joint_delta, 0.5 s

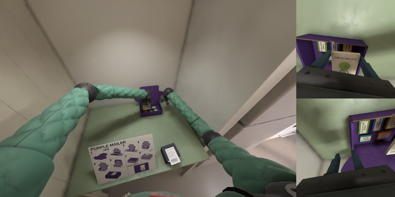R joints 35 24 -33 78 29 -76 14, 943 -251 149, 39 3 -92, -19 98 -5, 35. L joints 78 11 -114 67 82 -59 61, 883 -54 121, 10 0 -99, 2 100 0, 87. Torso joints 927. Base. Head -5 41. Camera 152 -10 913, 74 -6 -67, -8 -100 0

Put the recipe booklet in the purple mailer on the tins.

R500499499500499500501500 L442443502384497527457490 T501 B500500500
